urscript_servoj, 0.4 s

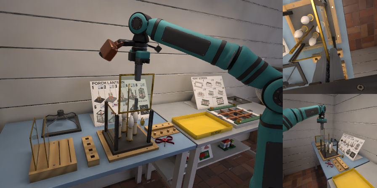R joints -24 4 71 0 105 -50, 616 248 391, 0 0 -100, -96 27 0, 3. Base. Camera 78 728 555, 69 -65 -31, -67 -74 7
servoj([-0.4198, 0.0722, 1.2329, 0.0001, 1.8354, -0.8800])
rq_move(248)
set_base([0.000, 0.000, 0.0000])

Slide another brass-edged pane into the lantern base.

servoj([-0.4194, 0.0480, 1.3393, 0.0001, 1.7533, -0.8802])
rq_move(255)
set_base([0.000, 0.000, 0.0002])
